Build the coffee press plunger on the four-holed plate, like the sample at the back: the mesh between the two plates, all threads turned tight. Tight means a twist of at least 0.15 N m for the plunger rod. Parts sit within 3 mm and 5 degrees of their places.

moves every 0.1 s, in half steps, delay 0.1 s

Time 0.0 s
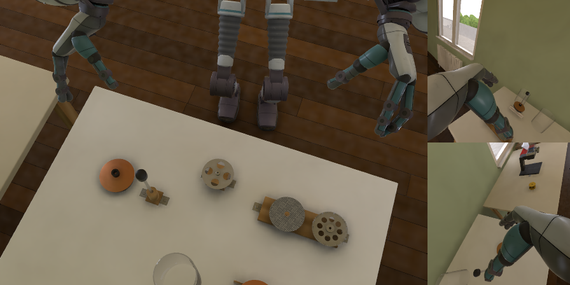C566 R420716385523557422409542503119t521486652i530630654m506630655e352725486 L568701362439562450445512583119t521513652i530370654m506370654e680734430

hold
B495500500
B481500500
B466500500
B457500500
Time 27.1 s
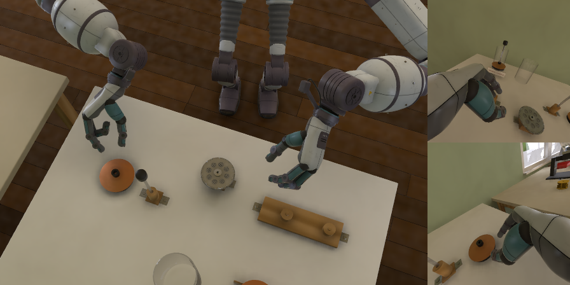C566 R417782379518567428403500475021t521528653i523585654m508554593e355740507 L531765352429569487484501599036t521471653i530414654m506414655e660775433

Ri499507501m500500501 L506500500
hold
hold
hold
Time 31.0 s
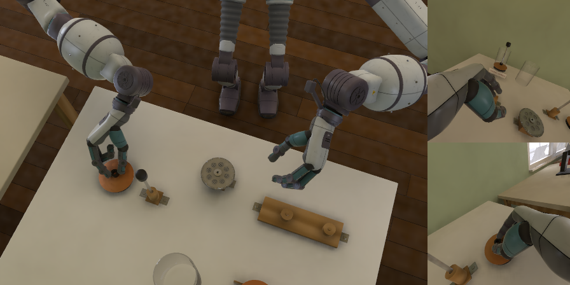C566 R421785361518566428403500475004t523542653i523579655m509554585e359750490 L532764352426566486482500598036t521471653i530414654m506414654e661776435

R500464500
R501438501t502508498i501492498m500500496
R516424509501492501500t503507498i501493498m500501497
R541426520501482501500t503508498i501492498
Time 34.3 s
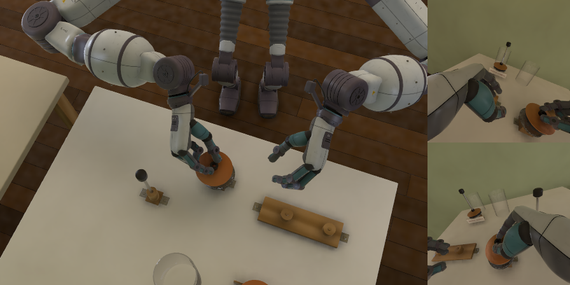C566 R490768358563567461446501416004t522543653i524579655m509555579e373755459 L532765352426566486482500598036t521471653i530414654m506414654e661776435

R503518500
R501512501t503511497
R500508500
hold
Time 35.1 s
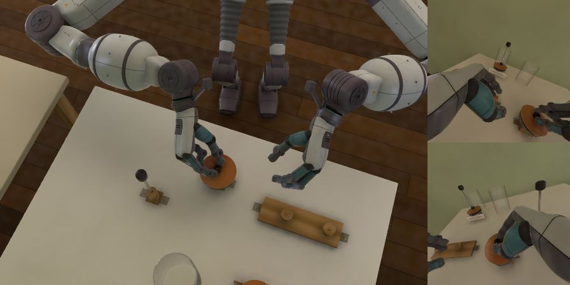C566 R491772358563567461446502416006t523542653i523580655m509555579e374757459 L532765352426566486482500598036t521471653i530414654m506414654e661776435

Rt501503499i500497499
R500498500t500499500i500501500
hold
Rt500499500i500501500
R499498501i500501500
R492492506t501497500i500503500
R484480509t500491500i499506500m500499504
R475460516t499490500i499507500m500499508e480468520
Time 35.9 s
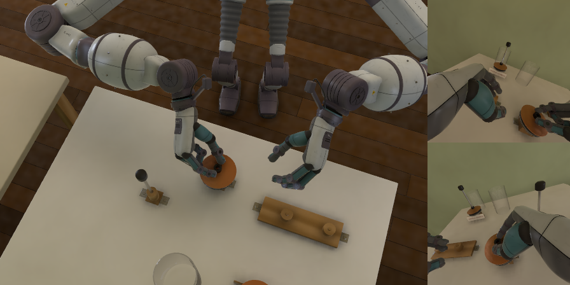C566 R491771358563567461446502416008t523540653i523582655m509555579e374757459 L532765352426566486482500598036t521471653i530414654m506414654e661776435

R471446517i499504500m500498509e477460523
R475442516i500501500m500500508e481464518
R484450509i500498500m500500506e489474509
R490464505m500500503e495482503
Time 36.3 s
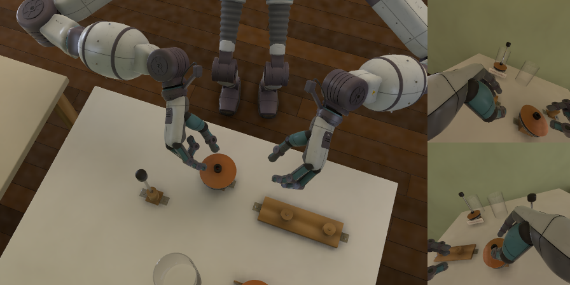C566 R486761362563567461446502416019t522531653i522588655m509553588e370750463 L532764352426566486482500598036t521471653i530414654m506414654e661776435

R493478502m500501503e495484503
R496490502e497494503
Re500498500
hold
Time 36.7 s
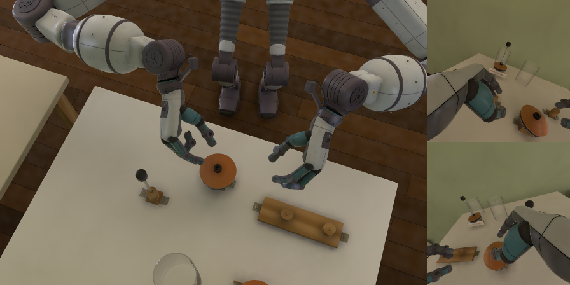C566 R484756362563567461446502416019t522530653i523586655m509554592e369747464 L532765352426566486482500598036t521471653i530414654m506414654e661776435

hold
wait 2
Rt499498500i500502500m500500501
Rt499489502i500512502m499500513
Rt499474502i504526502m497517541
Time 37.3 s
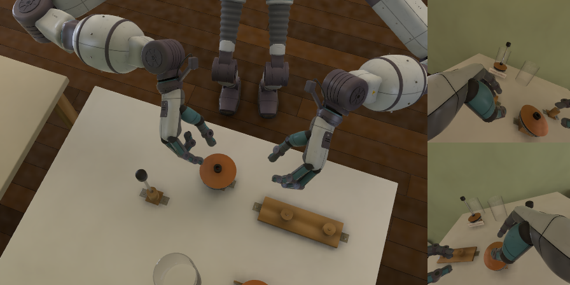C566 R484756362563567461446502416021t521529654i523587655m509555594e369747464 L532765352426566486482500598036t521471653i530414654m506414654e661776435

Rt501467500i508536499m496551556
Rt501467497i510530497m501566545
Ri508518497m503552520
Rm504531503
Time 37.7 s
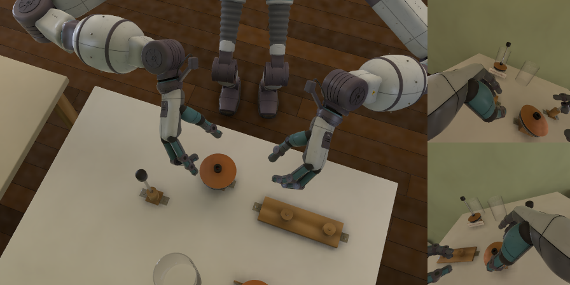C566 R484756362563567461446502416093t522497654i530623655m505598651e369747464 L532765352426566486482500598036t521471653i530414654m506414654e661776435

Rm501515500
Rm500508500
hold
hold
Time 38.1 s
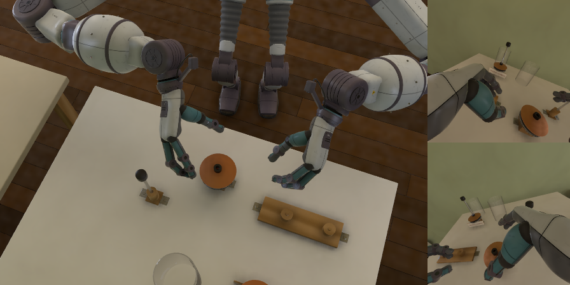C566 R484756362563567461446502416119t522487652i534629654m509630655e369747464 L532765352426566486482500598036t521471653i530414654m506414654e661776435

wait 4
R494492498499498504500t500507502i500498501m500499500
R487482494500494508500t500510502i500495501m500495500
R477464487501488517500t500513501i500492500m500492499
R469452483503484524500t500512500i500490500m500490500
R462440480502480528500t499510499i500490499m500490500
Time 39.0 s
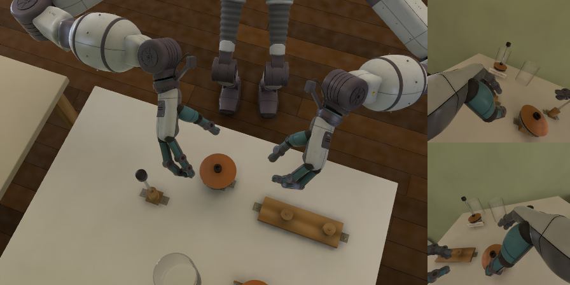C566 R482753361560571464449499414107t522496654i534623655m509625654e368744464 L532765352426566486482500598036t521471653i530414654m506414654e661776435

R459438480503480530500t499510500i500490500m500489501
R458436478505478531500t500510500i500490500m500489500
R458438478505478531500t500511500i500490500m500489500
R455444476502478531500t500511500i500489500m500489500
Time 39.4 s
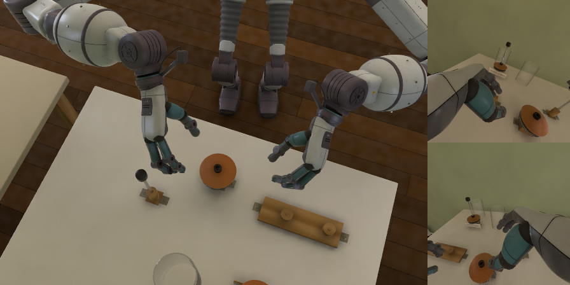C566 R472739357547585475465492407078t521511653i534608655m509610655e368732462 L532765352426566486482500598036t521471653i530414654m506414654e661776435

R452450476503478530500t500510500i500489500m500489500e504460490
R449458476505478531500t500509500i500489500m500489500e506458490
R448464475506478529500t500508500i500490500m500489500
R446472473506476529500t500501500i500495500m500495500
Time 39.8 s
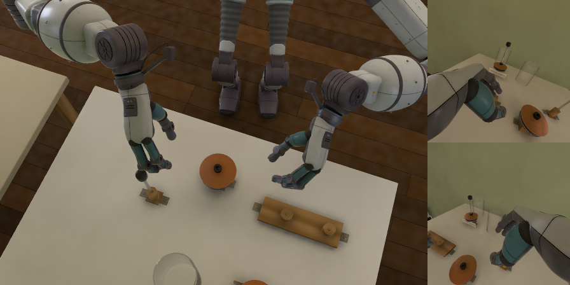C566 R462731353533593483480489403055t521522653i534596655m509598655e369727460 L532765352426566486482500598036t521471653i530414654m506414654e661776435

R445484472507476528500t500501500i500496500m500495500
R442492469507476528500t500499500i500499500m500499500
R439502470510478528500t500504499i500497499m500497499
R440512471510478525500t500501500i500499500m500498500
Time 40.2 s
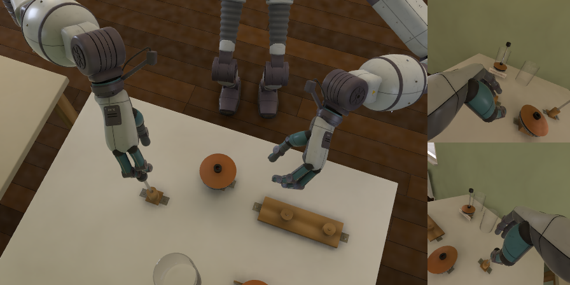C566 R450727348516598492499492400045t521524653i534590655m509591655e371722457 L532765352426566486482500598036t521471653i530414654m506414654e661776436

R449520476508480521500t500502500i500499500m500498500
R462532482505486515500t501505499i500497500m500497499
R477538490502492510500t500500501i500501500m501500500
R488534495502498504500t500499500i500501500
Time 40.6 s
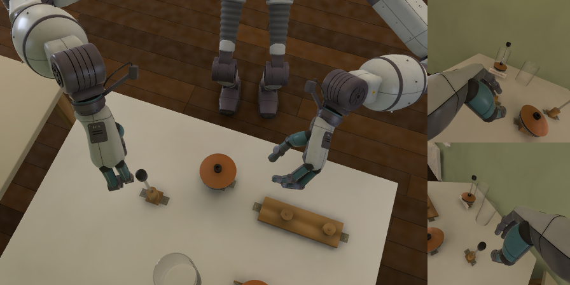C566 R439732343501600500514499401038t522529653i534587654m509588654e372722455 L532765352426566486482500598036t521471653i530414654m506414654e661776436

R497522497
R500510500m500501500
hold
hold
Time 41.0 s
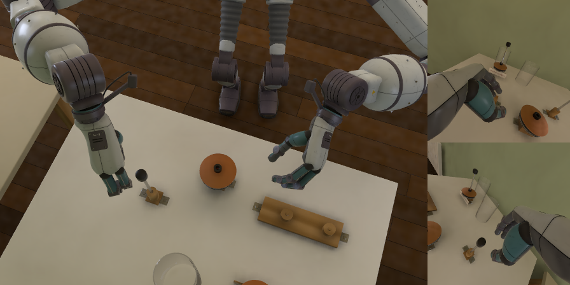C566 R438736343500600500515500401042t521527653i534589654m509589654e372723455 L532765352426566486482500598036t521471653i530414654m506414654e661776436

hold
hold
R510506501
R521512503
R536522505
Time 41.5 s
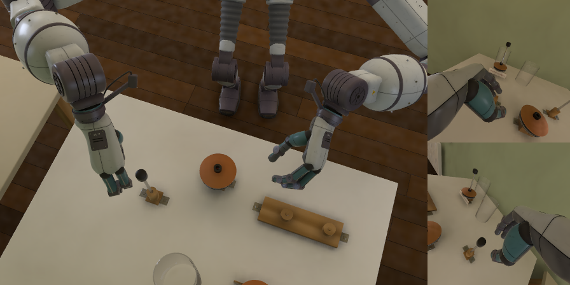C566 R438737343500600500515500401042t521526653i534589654m509589654e372723455 L532765352426566486482500598036t521471653i530414654m506414654e661776436

R541530505
R534536504
R521536503
R510532504e497506503
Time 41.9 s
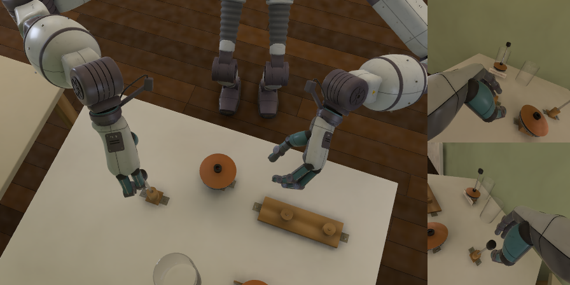C566 R445742344500600500515500401042t521526653i534589654m509589654e373725453 L532765352426566486482500598036t521471653i530414654m506414654e661776436

R504530501
R500524500
R500516500
hold
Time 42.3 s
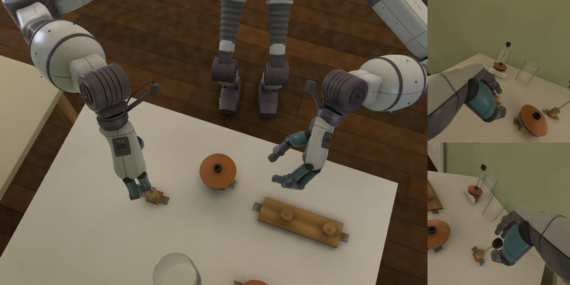C566 R447749344500600500515500401042t521526653i534589654m509589654e372727454 L532764352426566486482500598036t521471653i530414654m506414654e661776435

R500504500
Rt500501500i500499500m500499500
Rt500504500i500496500m500495500
hold
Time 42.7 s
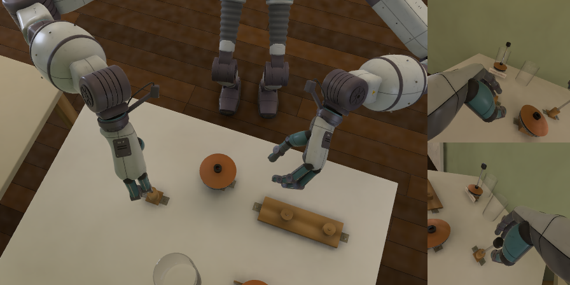C566 R447749344500600500515500401042t521526653i534589654m509589654e372728454 L532765352426566486482500598036t521471653i530414654m506414654e661776435

Rt500504500i500496500m500495500
Rt500503500i500496500m500495500
Rt500503500i500496500m500495500
Rt500503500i500496500m500495500
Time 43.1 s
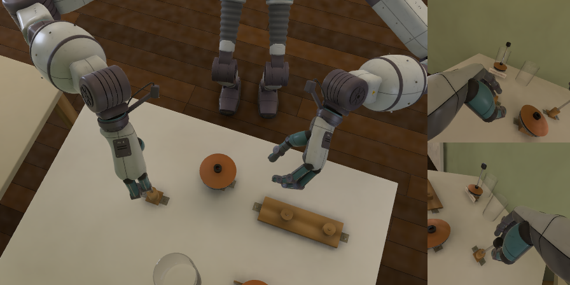C566 R447749344500600500515500401032t522531653i534584654m509583654e372728454 L532765352426566486482500598036t521471653i530414654m506414654e661776435

Rt500503500i500496500m500495500
Rt500503500i500496500m500495500
Rt500504500i500496500m500495500
Rt499500500i500496500m500498500
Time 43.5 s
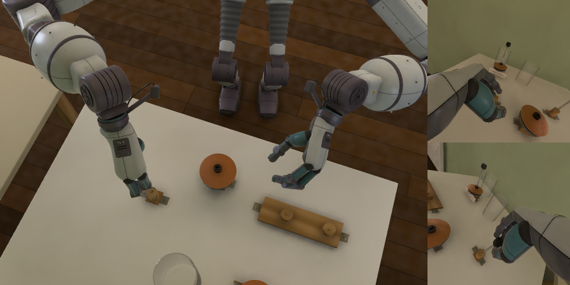C566 R447750344500600500515500401023t522534653i534578654m509577655e372728454 L532765352426566486482500598036t521471653i530414654m506414654e661776435

Rt499499500i500496500m500501500
Rt500501500i500501500m500499500
Rt501514497i499496499m499493498
Rt503525493i498491497m499488495
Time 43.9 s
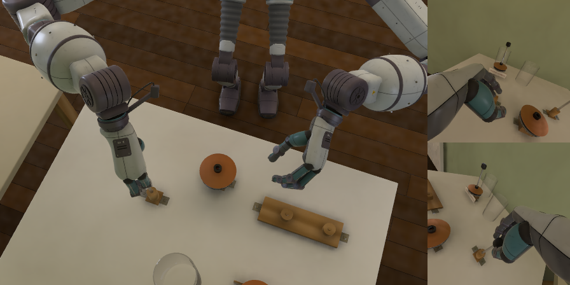C566 R447749344500600500515500401022t521534653i534576655m509576655e372728454 L532765352426566486482500598036t521471653i530414654m506414654e661776435

Rt502525492i498489496m499488494
Rt502524493i498488496m499487495
hold
Rm499488495
hold
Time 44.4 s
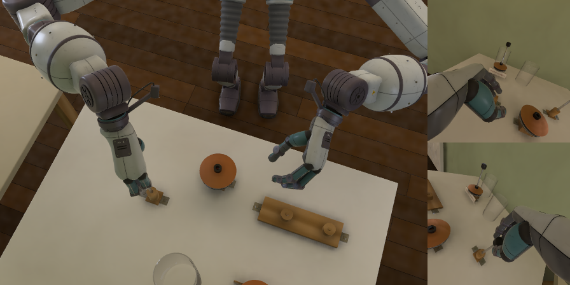C566 R447749344500600500515500401017t522537653i533576654m508574655e372728454 L532765352426566486482500598036t521471653i530414654m506414654e661776435

hold
R500488500
R500474500
R500458500t502525492i498487496m500487494
R500448500t502523493i498488496m500488495
R500442500t502527491i498486495m499486494
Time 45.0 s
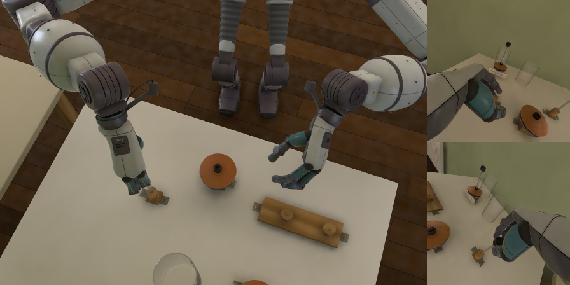C566 R447745344500600500515500401017t522537653i533576654m509574655e373726454 L532765352426566486482500598036t521471653i530414654m506414654e661776435

R501442501t502530489i498485494m499485492
R504430501t503533487i497483493m499483491
R516420503i497483494m499483492
R546430511e521458476
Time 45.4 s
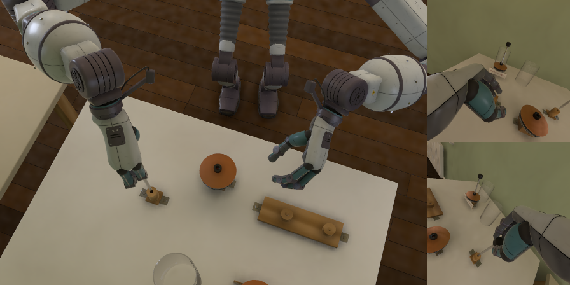C566 R447731344501600500515500401016t522537653i533575654m509574654e376720450 L532765352426566486482500598036t521471653i530414654m506414654e661776435

R578456521e526466467 Le501498499
R596480527
R602498527
R602498527
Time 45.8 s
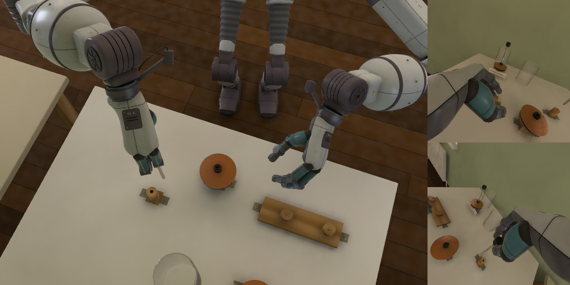C566 R463723348500600500515500401016t522538653i533576655m508574655e381715443 L532765352426566486482500598036t521471653i530414654m506414654e661776435

R601502528
R594500527
R584500523
R566500519
